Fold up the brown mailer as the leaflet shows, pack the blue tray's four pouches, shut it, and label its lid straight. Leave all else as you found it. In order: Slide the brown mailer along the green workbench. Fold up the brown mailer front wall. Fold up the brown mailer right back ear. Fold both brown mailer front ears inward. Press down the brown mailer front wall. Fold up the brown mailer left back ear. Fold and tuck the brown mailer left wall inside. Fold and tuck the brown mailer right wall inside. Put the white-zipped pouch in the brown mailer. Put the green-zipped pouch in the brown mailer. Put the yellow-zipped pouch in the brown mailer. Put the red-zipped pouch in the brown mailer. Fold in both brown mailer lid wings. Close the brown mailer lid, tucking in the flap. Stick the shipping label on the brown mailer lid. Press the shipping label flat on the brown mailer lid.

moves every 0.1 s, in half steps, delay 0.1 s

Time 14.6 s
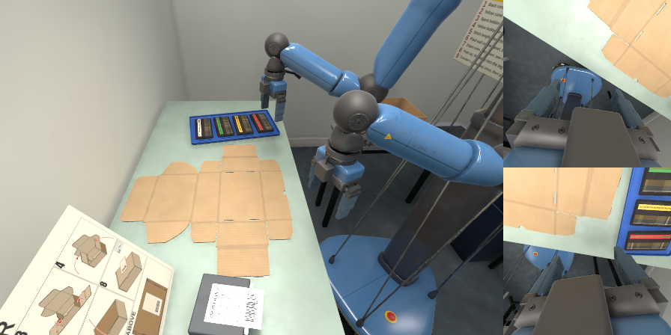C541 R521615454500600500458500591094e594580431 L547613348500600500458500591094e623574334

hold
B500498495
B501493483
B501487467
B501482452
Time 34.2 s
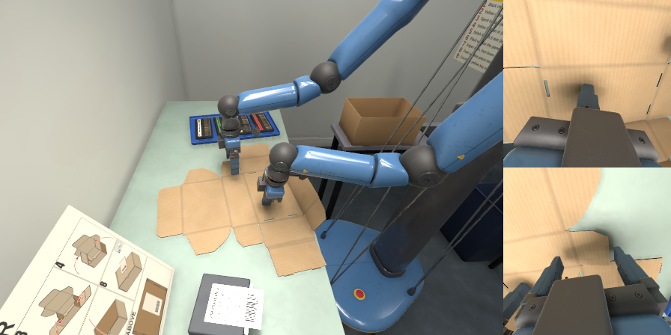C541 R486655427502600494478506597094e561576445 L515659385487598518495482598000e599592355

R500518500
hold
hold
hold
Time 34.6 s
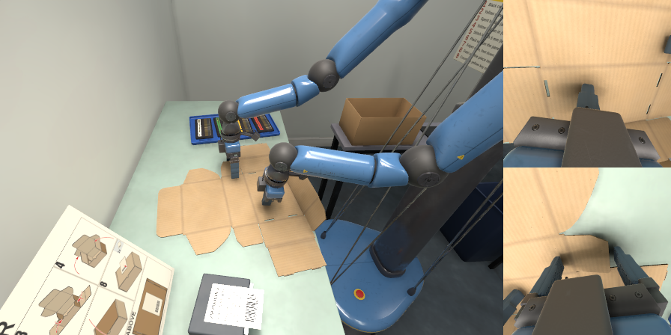C541 R486659427502600494478506597094e559575444 L515659385487598518495482598000e599592356

R500500492
R502498484500498500500
R502488484
R502478486
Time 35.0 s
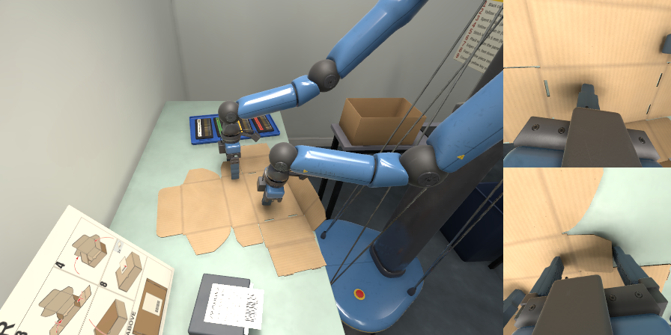C541 R486659425501600494478506597094e559575444 L515659385487598518495482598000e599592356

R502470486
R504466480498500502500
R506464472496500504500
R509462464492500504500
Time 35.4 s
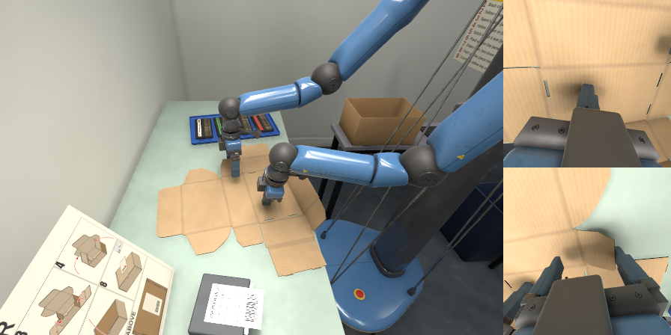C541 R486652422501600494477506597094e562577443 L515659385487598518495482598000e599592356

R511468450488500504500
R513478442484502502500
R515490436480502500500
R515500436476500496500
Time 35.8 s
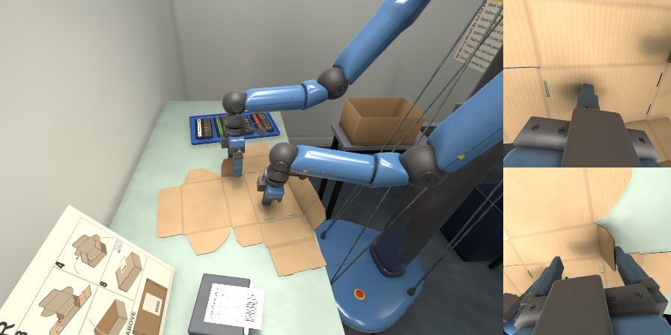C541 R489645412498599486478513597094e567580441 L515659385487598518495482598000e599592356

R513514440476498492500
R511526446478498488500
R509532460482498488500
R504528476486498490500
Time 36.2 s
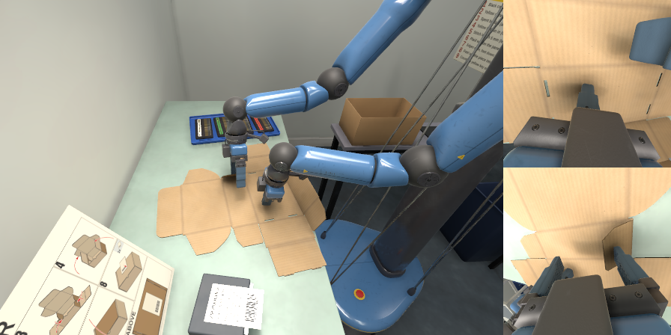C541 R492648399504595470479530593094e565579439 L515659385487598518495482598000e599592356

R502516490
L502498500
R502500500498500500500 L502484494
R500498500 L504466488
